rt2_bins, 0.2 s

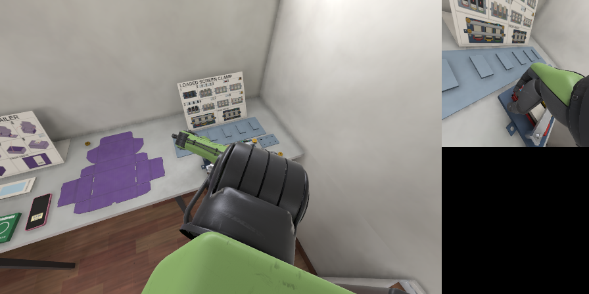R 377 -538 68, 1 1 -100, -33 -95 -2, 18, tips 16 24 125, 15 69 125, 6 44 74, -10 41 66. Base. Head -68 53. Camera 80 -70 815, 22 -56 -79, -93 -37 0

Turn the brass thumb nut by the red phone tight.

0 130 142 128 131 126 128 213 127 127 128 128 128 128 128 128 128 128 128 128 128 128 128 128 128
